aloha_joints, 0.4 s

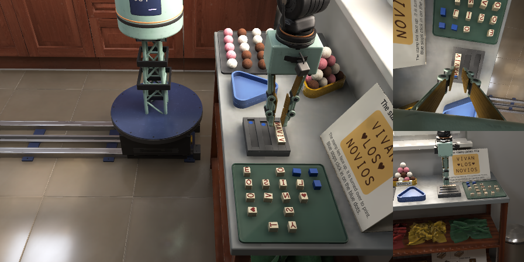R joints -29 57 88 0 35 29, 794 425 77, 0 0 -100, 0 -100 0, 24. Torso joints 231. Base. Camera 1583 189 751, -73 1 -68, 0 100 1
[-0.509, 0.994, 1.542, -0.004, 0.605, 0.510, 0.14, 0.231, 0.000, 0.000, 0.000]

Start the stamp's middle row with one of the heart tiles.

[-0.420, 1.077, 1.298, 0.001, 0.769, 0.418, 0.18, 0.231, 0.000, 0.000, 0.000]
